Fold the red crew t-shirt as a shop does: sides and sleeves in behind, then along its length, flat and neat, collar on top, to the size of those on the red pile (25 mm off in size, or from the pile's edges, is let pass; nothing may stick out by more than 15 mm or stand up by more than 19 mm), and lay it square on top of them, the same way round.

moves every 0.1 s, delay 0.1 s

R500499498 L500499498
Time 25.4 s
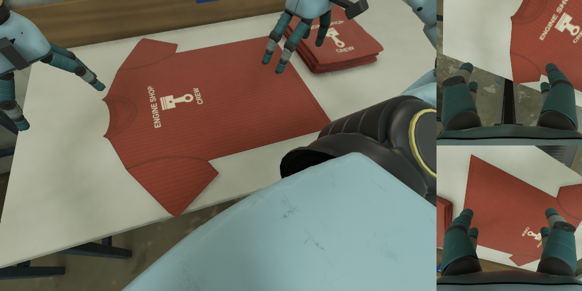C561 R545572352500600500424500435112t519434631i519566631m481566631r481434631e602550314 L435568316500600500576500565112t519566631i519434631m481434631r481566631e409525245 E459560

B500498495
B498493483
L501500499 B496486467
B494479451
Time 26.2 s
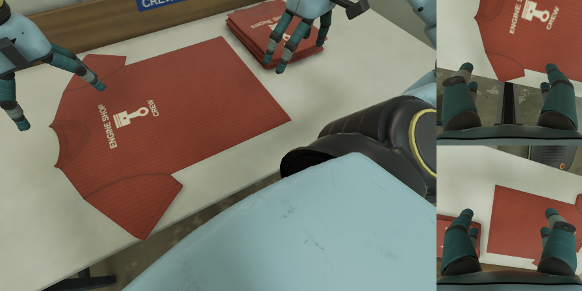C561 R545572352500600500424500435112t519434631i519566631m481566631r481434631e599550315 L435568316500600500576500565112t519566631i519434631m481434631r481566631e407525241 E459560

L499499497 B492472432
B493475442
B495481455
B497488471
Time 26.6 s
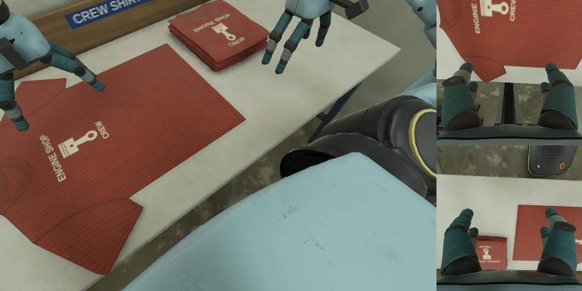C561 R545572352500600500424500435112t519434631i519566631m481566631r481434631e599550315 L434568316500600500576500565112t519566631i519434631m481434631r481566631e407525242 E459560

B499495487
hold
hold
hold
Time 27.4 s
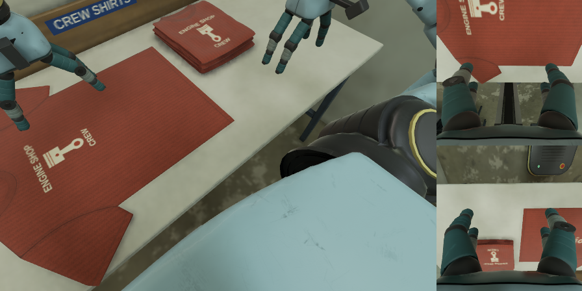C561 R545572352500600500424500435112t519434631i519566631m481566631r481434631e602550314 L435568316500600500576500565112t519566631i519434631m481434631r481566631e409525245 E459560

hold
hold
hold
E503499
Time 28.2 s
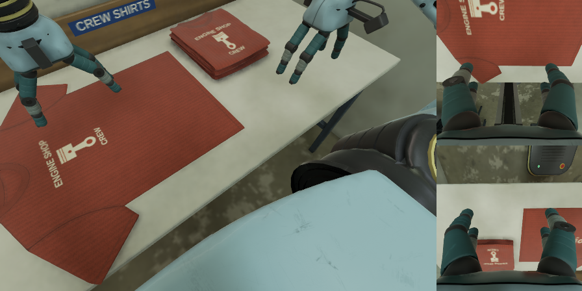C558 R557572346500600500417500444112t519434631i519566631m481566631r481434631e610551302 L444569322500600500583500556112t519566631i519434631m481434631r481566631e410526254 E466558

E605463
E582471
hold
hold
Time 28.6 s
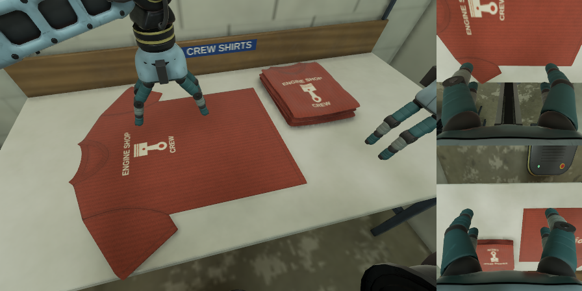C550 R597575314500600500402500481112t519434631i519566631m481566631r481434631e629553253 L483571336500600500598500519112t519566631i519434631m481434631r481566631e426528287 E489550

hold
hold
hold
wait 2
R497501501500498500500t500511500i500490500m500490500r500510500 L495501498500498500500t500489500i500511500m500511500r500489500
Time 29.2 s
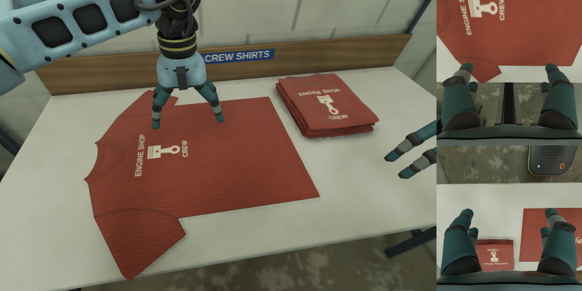C549 R601575309500600500401500485112t519434631i519566631m481566631r481434631e630553247 L488572337500600500599500515112t519566631i519434631m481434631r481566631e428528290 E491549

R495502504500497500500t500512500i500488500m500488500r500512500 L491503498500497500500t500488500i500512500m500512500r500488500
R492504508500494500500t500511500i500489500m500489500r500511500 L485506497500494500500t500489500i500511500m500511500r500489500
R489506510500492500500t500511499i500490499m500490499r500510499e499500513 L481508497500492500500t500489500i500511500m500511500r500489500e491502499
R486508514500489500500t500511500i500489500m500489500r500511500e499499517 L476510495500490500500t500489500i500511500m500511500r500489500e479504494
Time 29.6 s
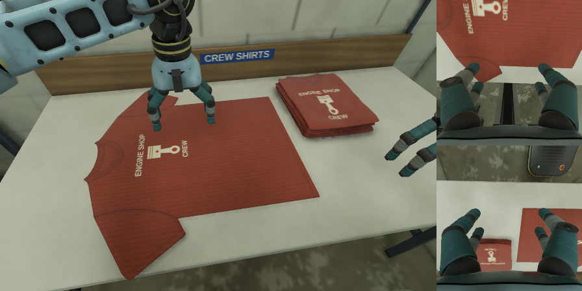C549 R599576311500600499402500481091t519447631i519554632m481554632r481446632e629553248 L485573337500600500598500519091t519553631i519446631m481446631r481554631e426529290 E491549

R483510517501487500500t500511500i500489500m500489500r500511500e498497518 L471512495500487500500t500489500i500511500m500511500r500489500
R481512521501485500500t500512500i500489500m500489500r500511500e497492520 L465514494500485500500t500489500i500510500m500510500r500489500
R479514522501483500500t500511500i500489500m500489500r500511500e496490522 L462517494500483500500t500489500i500511500m500511500r500489500
R478515523501482500500t500505500i500490500m500490500r500510500 L461518494500482500500t500496500i500510500m500510500r500490500
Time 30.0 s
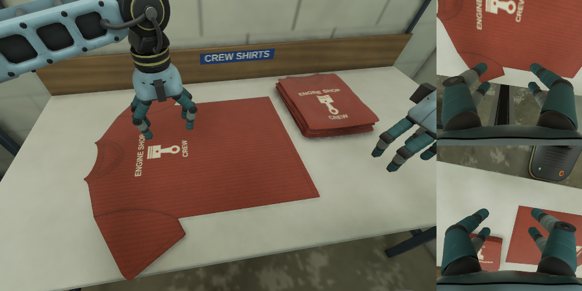C549 R594580318500600499406500466064t519462631i519541631m481541631r481459631e629551254 L475577335500600500594500534065t519539631i519458632m481458632r481541632e418530287 E491549

R478515523501481500500t500503500i500496500m500496500r500504500 L461518494500481500500t500496500i500504500m500504500r500496500
R479516523501481500500e493486523 L462518494500481500500t500499500e482505491
R480516522501481500500t500507499i500492499m500492499r500508499e493483523 L463518494500482500500t500493499i500508499m500508499r500492499e475508485
R482515521501482500500t500501500i500499500m500499500r500501500 L465518494500482500500t500499499i500501499m500501499r500499499
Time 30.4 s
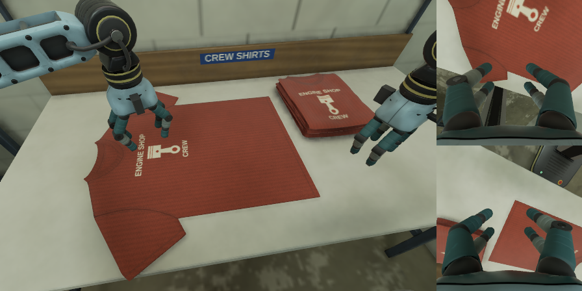C549 R587586326500600499416499446053t519466631i519535631m481535631r481465631e627548262 L463584334500600500584500554054t519534631i519465632m481465632r481535632e407533282 E491549

R483516520501482500500t500505499i500491498m500491498r500509498 L465518494500481500500t500493499i500511498m500511498r500489498
R483516519501481500500t500498500i500501500m500501500r500499500e490482520 L467518494500481500500t500502500i500499500m500499500r500501500
R483516518501481500500t500498500e489480519 L469518495499481500500
R485515516501481500500 L471518495500482500500
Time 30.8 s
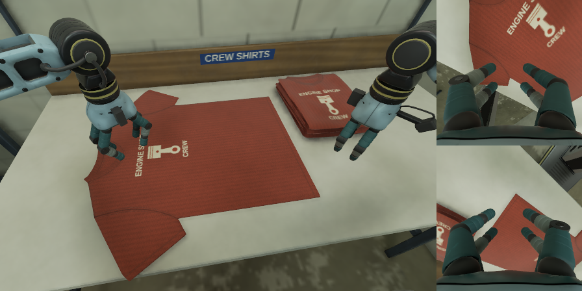C549 R581592333500600499430499429045t519469631i519530631m481530631r481470631e625542270 L451591332500600500570500572044t519531631i519470631m481470631r481529631e399536277 E491549

R486516515501481501500 L473518496500482500500
R487516514501481501500 L475518496500482500500
R488517512501481501500e488490517 L477518496500481500500r500501500
R489517511501482500500e488490516 L479519496500481500500
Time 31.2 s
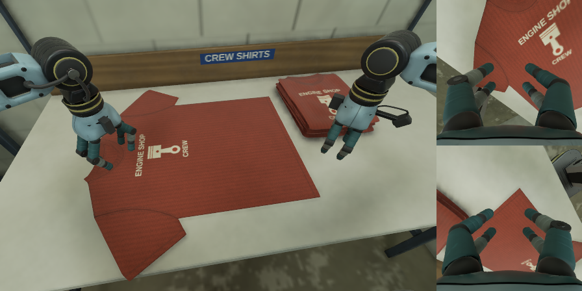C549 R577597339500600499448499415049t519467631i519532631m481532631r481468631e621537276 L442597331500600500553500585049t519533631i519468631m481468631r481532631e394539272 E491549

R490519511501482500500e488489515 L479520496500481501500
R489523511501482500500e485490518 L476525496500482501500
R488529512501481501500e482491521 L473530495500482500500
R488533513501481501500e479491523 L472534495500481500500
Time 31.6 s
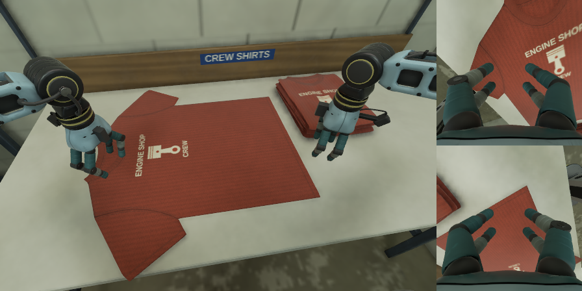C549 R573605343500600499467499405049t519467631i519532631m481532631r481468631e616533281 L434605330500600500532500595049t519533631i519468631m481467631r481533631e390542269 E491549

R488534513501481500500e476490524 L473535495500481500500
R489534511501481500500e476494524 L475535496500481500500
R491534510501482500500e477497522 L477535496500482500500
R493532507501483501500e481503519 L482532497500483500500
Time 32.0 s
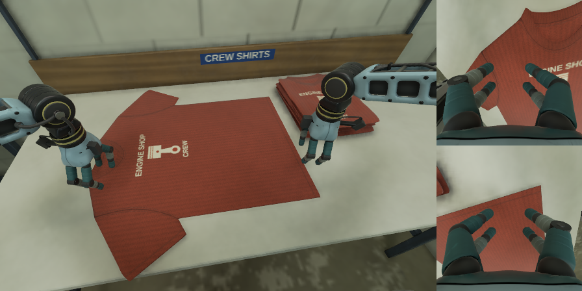C549 R569617348500600499490499401049t519467631i519532631m481532631r481468631e609530289 L425617329500600500510500599049t519533631i519467631m481467631r481533631e387546265 E491549

R495529505501485501500 L487528497501485501500
R497525502501487500500 L492523498501487501500
R498521501501489500500 L495519498501490501500
R499516500501491500500 L498514498500492500500
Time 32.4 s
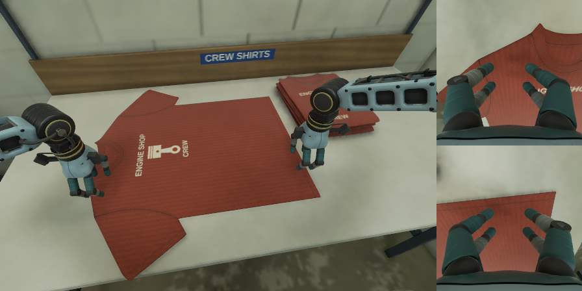C549 R568626350500600499507499400049t519467631i519532631m481532631r481468631e604531295 L421627329500600500492500600049t519533631i519467631m481467631r481533631e386550263 E491549

R499511500501494500500 L499510499500494500500
R500506499 L500506499
R500502499500499500500
hold
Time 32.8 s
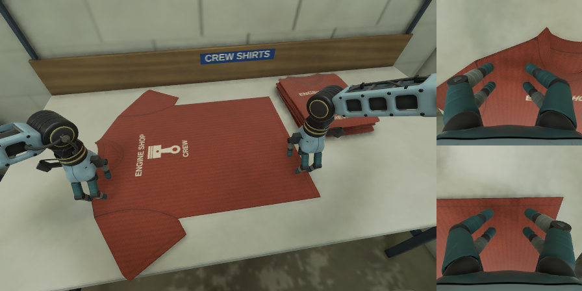C549 R567630350500600500514500401049t519467631i519532631m481532631r481468631e603533296 L420630329500600500486500599049t519533631i519467631m481467631r481533631e387551264 E491549

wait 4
R500499498 L500499498
hold
hold
L500499499
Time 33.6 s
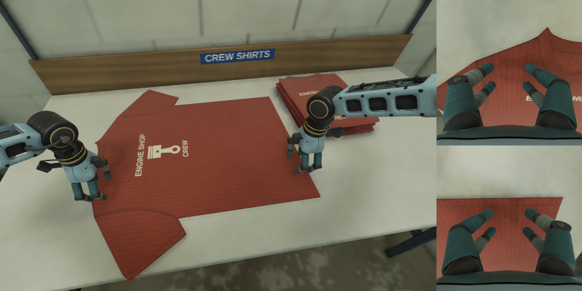C549 R567630350500600500514500401049t519467631i519532631m481532631r481468631e603533296 L420630328500600500486500599049t519533631i519467631m481467631r481533631e387551264 E491549

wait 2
R500500499 L500500499
R501502499 L500502499
R501504499 L500504499
R501506499 L500506499
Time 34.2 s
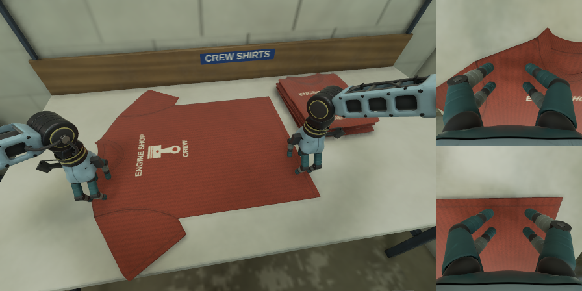C549 R567631350500600500514500401049t519467631i519532631m481532631r481468631e603533296 L420631328500600500486500599049t519533631i519467631m481467631r481533631e387552264 E491549

R500507500 L501507500
R500507500501500501500 L501507500
R500506500 L501507500
R501506499 L501506499
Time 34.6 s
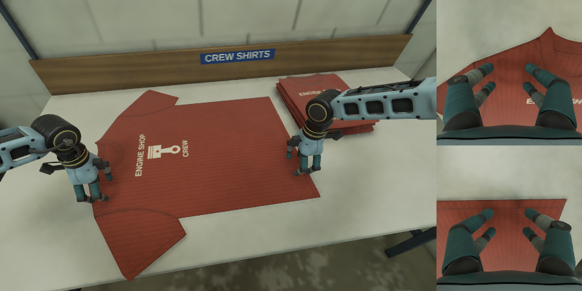C549 R567633350500600500514500401049t519467631i519532631m481532631r481468631e602535297 L420633329500600500486500599049t519533631i519467631m481467631r481533631e387552264 E491549

R501506499 L500506499
R500507499 L500506499
R500506499 L500506499
R500504499 L500504499
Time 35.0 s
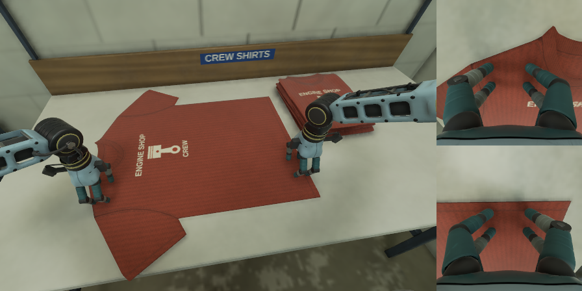C549 R568636350499600500514500401049t519467631i519532631m481532631r481468631e602536298 L420636329500600500486500599049t519533631i519467631m481467631r481533631e387553265 E491549

L500502499
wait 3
R500500499 L500500499
R500501499 L500501499
R500502499 L500503499
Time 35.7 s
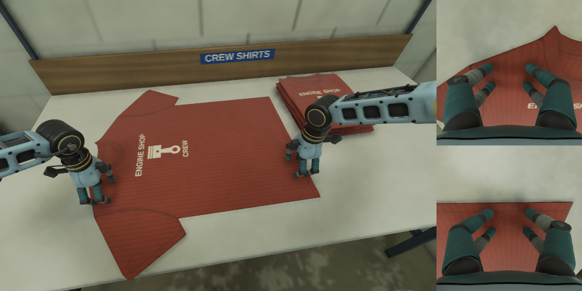C549 R568637350499600500514500401049t519467631i519532631m481532631r481468631e602536298 L420637329500600500486500599049t519533631i519467631m481467631r481533631e388554265 E491549

R500502499 L500503499
R500502499 L500503499
R500502499 L500503499
R500502499 L500503499
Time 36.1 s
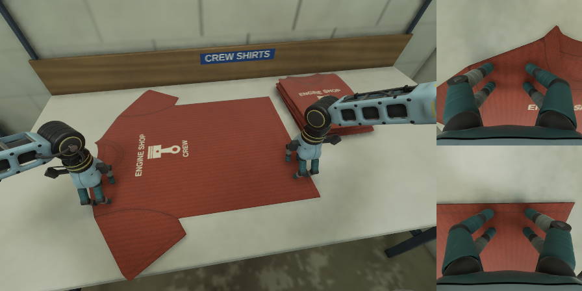C549 R568638350499600500514500401049t519467631i519532631m481532631r481468631e602537298 L420638329500600500486500599049t519533631i519467631m481467631r481533631e388554265 E491549

R500503499 L500503499
R500503500
Ri500501500m500501500
hold
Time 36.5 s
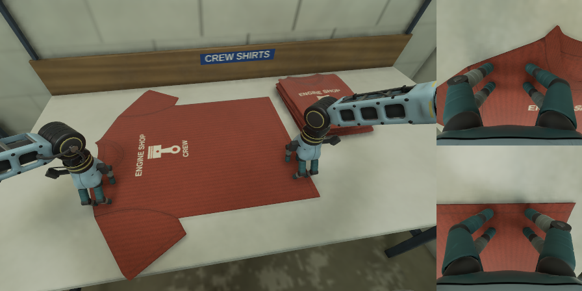C549 R568638351500600500514500401049t519467631i519532631m481532631r481467631e601537299 L420638329500600500486500599050t519533631i519468631m481467631r481533631e388555266 E491549

R500502499500499500500r500499500 Li500499500
Lm500499500
hold
Rt500499500 Lt500500501m500499501
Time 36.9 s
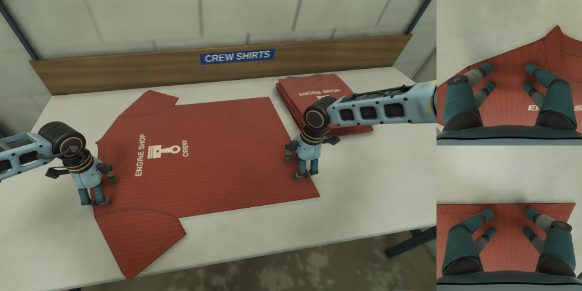C549 R568638351500600500515500401049t519467631i519533631m481533631r481467631e601537299 L420638329500600500486500599049t519533631i519467631m481467631r481533631e388555266 E491549

Rt500502500i500498500m500498500r500502500 Lt500498501i500502501m500502501r500498501
Rt500505500i500495500m500495500r500505500 Lt500495500i500505500m500505500r500495500
Lt500495500
Rt500505500i500495500m500495500r500505500 Lt500495500i500505500m500505500r500495500
Rt500504500i500495500m500495500r500505500 L500502499t500495500i500505500m500505500r500495500
Rt500504500r500505500 Lt500495500i500505500r500495500
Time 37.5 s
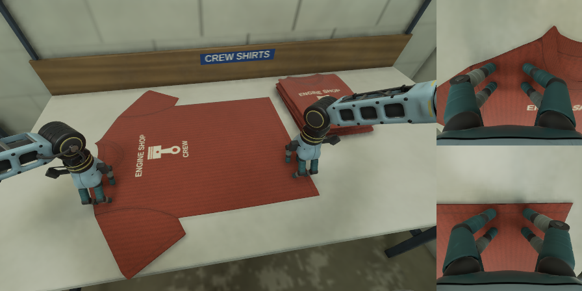C549 R567638351500600500515500401040t519472631i519529631m481529631r481471631e601536299 L420638329500600500486500599040t519528631i519472631m481471631r481528631e388555266 E491549

Rt500504500i500496500m500495500r500505500 Lt500495500i500505500m500505500r500495500
Rt500504500i500496500m500495500r500505500 Lt500495500i500505500m500505500r500495500
Rt500504500i500496500r500505500 Lt500495500i500505500m500505500r500495500
Rt500504500i500496500m500495500r500505500 Lt500495500i500505500m500505500r500495500
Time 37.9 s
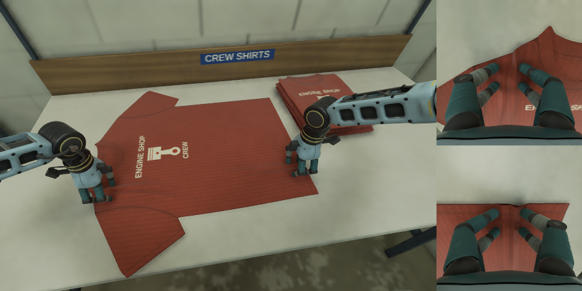C549 R568638351500600500515500401032t519477631i519525631m481524631r481476631e601536299 L420638329500600500486500599030t519523631i519477631m481476631r481523631e388555266 E491549

Rt500504500i500496500r500505500 Lt500495500i500505500m500505500r500495500
Rt500502500i500496500m500496500r500505500 Lt500495500i500505500m500504500r500495500
Rt500498500i500501500m500496500r500505500 Lt500495500i500505500m500504500r500495500
Rm500496500r500505500 Lt500495500i500505500m500504500r500495500
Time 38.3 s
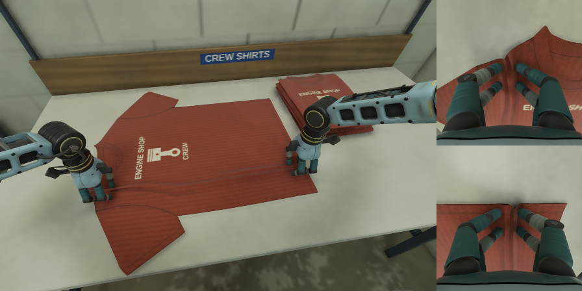C549 R567638351499600500515501401024t519480631i519520631m481520631r481481631e601536299 L420638329500600500486500599019t519517631i519482631m481480631r481518631e388555266 E491549

Rm500496500r500505500 Lt500495500i500505500m500504500r500496500
Rm500496500r500505500 Lt500495500i500505500m500504500r500496500
Rm500496500r500505500 Lt500495500i500506500m500504500r500496500
R501503499m500496500r500505500 Lt500495500i500506500m500504500r500496500
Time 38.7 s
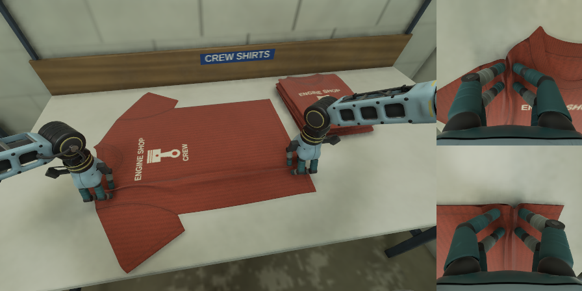C549 R567638351499600501515501401028t519478631i519522630m481517631r481485631e601536299 L420638329500600500486500599009t519512631i519487631m481484631r481514631e388555266 E491549

Rm500501500r500505500 Lt500495499i500506499m500501500r500496500
Rr500506500 Lt500494499i500507499m500499500r500495500
R500502499r500506500 Lt500499500i500503499r500495500
Rt500501500i500499500m500497499r500504498 L500502499r500495500
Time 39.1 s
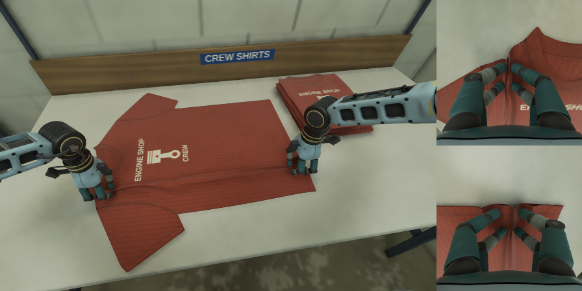C549 R568638351499600501515501401028t519478631i519522630m481517631r481488632e601537299 L420638329500600500486500599005t518509632i519489632m481485631r481510631e388555266 E491549

Rt500513496i500480493m500479491r500520489 Lr500494500
Rt500523490i500465483m500465480r500533478 Lr500494499
R500502499t500527486i500461476m500461473r500537471 Li500503499r500493499
Rt500519490i500472482m500462473r500537471 Lt500497499i500505498m500502499r500496498
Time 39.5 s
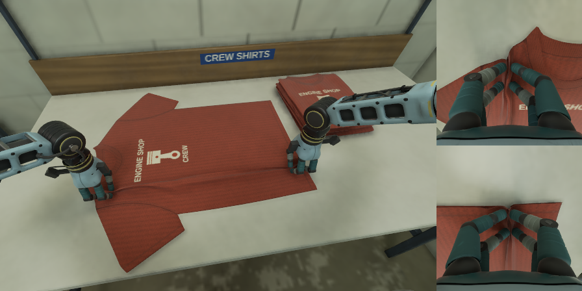C549 R567638351499600500515500401002t519489627i519507626m481511629r481494629e601537299 L420638329500600500485500599005t518510632i519488632m481483631r481507632e388554266 E491549

Rm500462473 Lt500486493i500522489m500520492r500480489
R501502499 Lt500476486i500536476m500535480r500466475
Rt500520490 Lt500471480i500542466m500541471r500461466
Rt500520489i500473481 Lt500472481i500542467m500539472
Rm500461472r500537471 L500502499
Rt500520489 Lr500462467
L500503499
Rr500538470
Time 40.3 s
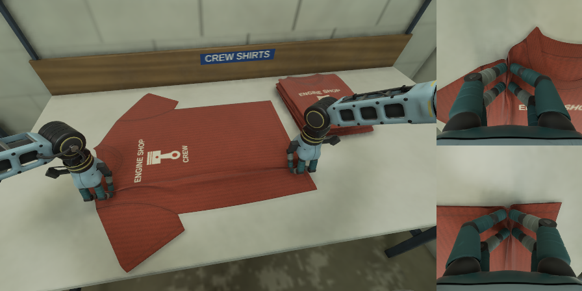C549 R568638351499600500515501401001t518489627i519506626m481511630r481494629e601537299 L420638329500600500486500599002t518508631i519490631m481487630r481504631e388555266 E491549

L500502499
hold
hold
Rt500521489
L500503499
hold
Ri500472480 L500502499
hold
hold
hold
L500503499
hold
L500502499
R500502499
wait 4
R501500499e494495503 L500501499
R501498499 L500498499
R501495499 L500495499501500500500
R500491499501500500500m500461471 L500491499
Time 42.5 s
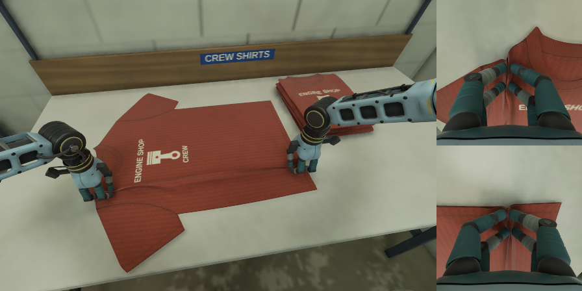C549 R568638351499600500515500401001t518489628i519507626m481511630r481494630e600535299 L420638329500600500486500599002t518508631i519490631m481487630r481504631e388555266 E491549

R500486498502500500500 L500487498502500500500
R501483498 L499484498
R501482498502501500500 L499482498502500500500
R501482499 L499482499502499500500
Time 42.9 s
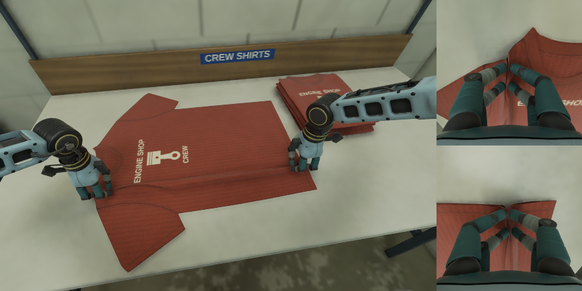C549 R568634350499600502515502401001t518489628i519507626m481511630r481494630e601533297 L420634329500600502486498599002t518508631i519490631m481487630r481504631e387553264 E491549

R501482499501500500500r500539469 L500482499
R501482499501500500500 L500483499502500500500
R501484499502500500500 L500484499
R500487499t500521488 L499486498
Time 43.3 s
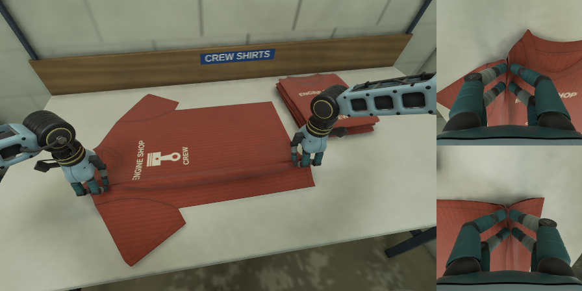C549 R568628350499600504515504401001t518489628i519507626m481511630r481494630e603530295 L420628329500600504485496599002t518508631i519490631m481487630r481504631e385551262 E491549

R500489499 L500489498501500500500
R500492499 L500492499
hold
hold
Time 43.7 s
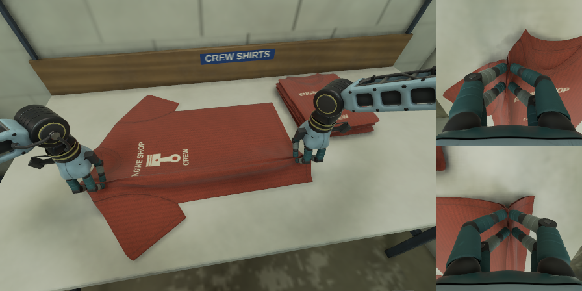C549 R568624350499600505514505401001t518489628i519507626m481511630r481494630e604528293 L420624329500600505485495599002t518508631i519490631m481487630r481504631e385550260 E491549

R501499499
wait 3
R500497499 L499497499
R500494499501500500500 L499493499501500500500
R500489498502500500500 L499489499502500501500
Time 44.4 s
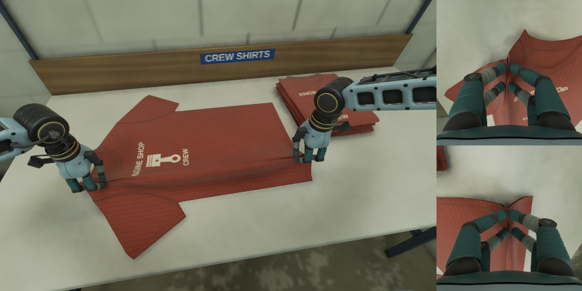C549 R568624350499600505514505401001t518489628i519507626m481511630r481494630e604528293 L420624329500600505485495599002t518508631i519490631m481487630r481504631e385550260 E491549

R500486498503500500500 L499486498503500501500
R499481498503500500500 L499482498503500501500
R499478498503500500500 L499478498503500500500
R499474498504500501500 L499473498504500500500
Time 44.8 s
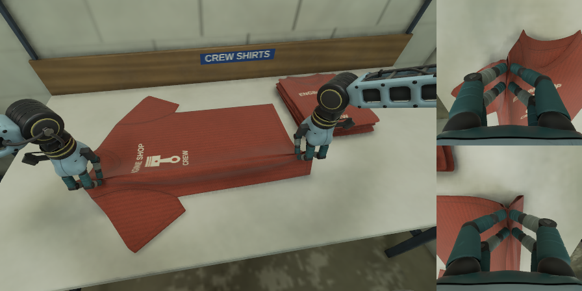C549 R568619350499600508514508401001t518489628i519507626m481511630r481494630e606526291 L420619328499600508485492599002t518508631i519490631m481487630r481504631e384549258 E491549

R499470498504500501500 L498470498504500501500
R499466498505500501500 L499465498505500501500
R499462498505500501500m500460471 L498463497505500501500
R499461497506500501500r500539468 L498460498506500501500e497487490
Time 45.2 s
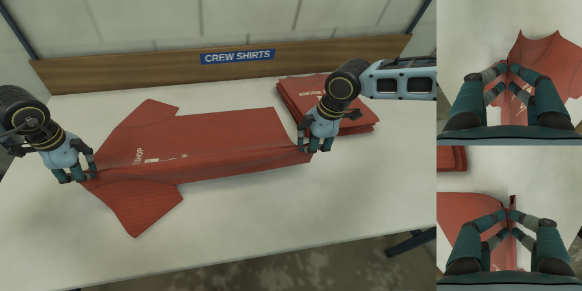C549 R567610350498599513514513402001t518489628i519506626m481511630r481494630e609523286 L419610328498599512485487598002t518508631i519490631m481487630r481505631e382546255 E491549

R498460497506500501500 L498460497506500501500
R498460497506500501500 L498460497506500501500
R499460497505500500500i500472480e504490485 L498460496506500501500
R499460497505500500500e504490485 L498460497506500501500
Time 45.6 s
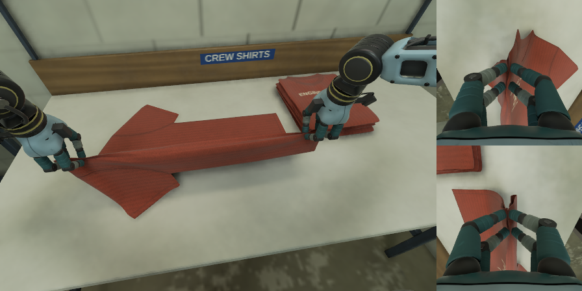C549 R567596350497598520514520403001t518489628i519506626m481511630r481494631e612521279 L418596328497598520485480597002t518508631i519490631m481487630r481505631e381543251 E491549

R498460497506500501500e504492486 L498460497506501501500
R498460496506500501500 L498460497506500501500
R499461496506500501500 L498460496506500501500
R499460496506500500500 L499460496506500501500
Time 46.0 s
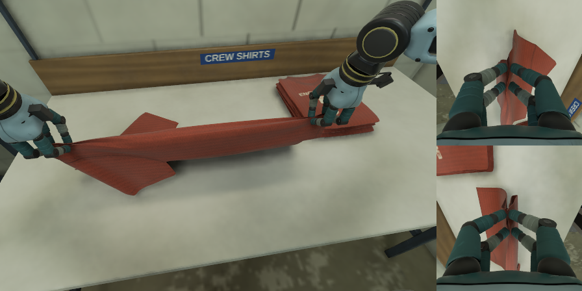C549 R566582349496596527514527405001t518489628i519506626m481510630r481494631e614518274 L418582327497596527486473595002t518508631i519490631m481487630r481505631e380540248 E491549

R499460496506500501500 L498460496505500502500
R499460496505500501500 L498460496505500502500
R499461496505500501500 L498460496505500501500
R499461495505500500500 L499460495506500501500
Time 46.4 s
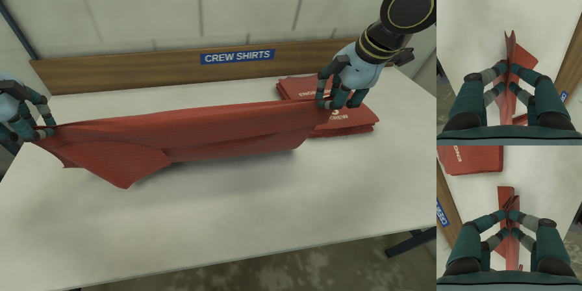C549 R566569348495594534514534407001t518489628i519506626m481510630r481494631e616517269 L417568327495594533486467593002t518508631i519490631m481487630r481505631e380537246 E491549

R499460495505500500500m500461470 L499460494506500501500
R499460493505500500500 L499460493505500501500
R499460492505500501500 L499460493505500501500
R499461492505500501500 L499460492505500501500e503487498
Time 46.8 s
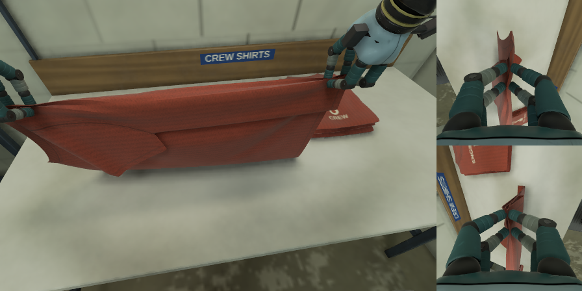C549 R565555347495592539513539409001t518489628i519506626m481510630r481494631e616514266 L417555325494592539486460591002t518508631i519490631m481487630r481505631e380535246 E491549

R500461491505500501500 L499461491505500501500
R500460491505500501500r500540467 L499461490505500501500
R500461489505500501500 L499461490505500501500m500538473
R500461489505500500500 L499461489505500501500
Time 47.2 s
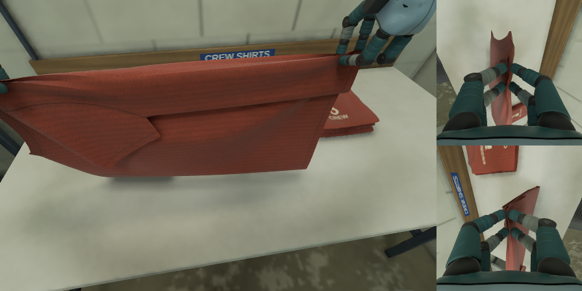C549 R565541345493589544513545412000t518489628i519506626m481510630r481493631e616512263 L416541323493590544487455589002t518508631i519490631m481487630r481505631e381531245 E491549

R500461489505500500500 L500461489505500501500
R500461489505500500500 L500461488506500501500
R500461488505500501500 L500461488506500501500
R500464488505500501500 L500464488505500501500
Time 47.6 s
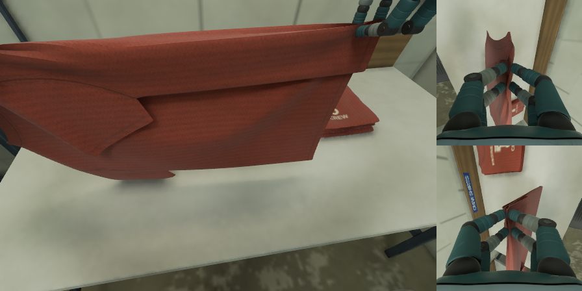C549 R565528341493587550513550414000t518489628i519506626m481510630r481493631e614509260 L416528320493587549487450586002t518508631i519490631m481487630r481505631e383527245 E491549

R500467489504500501500 L500467489504500501500
R500471491504500500500 L500471490504500501500
R500475492503500500500 L500475491
R500479492503500500500 L500479493503500501500e504490497
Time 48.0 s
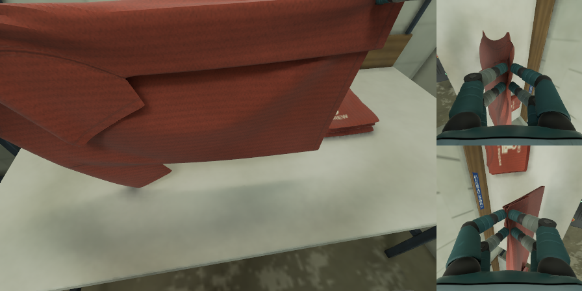C549 R565516338492584554512554417000t518489628i519506626m481510630r481493631e613507258 L416516316492584554488446583002t518508631i519490631m481487630r481505631e384523245 E491549

R501482493 L500482493
R501486494502500500500 L500486495502500500500
R501490495 L500489495502500500500
R500494497
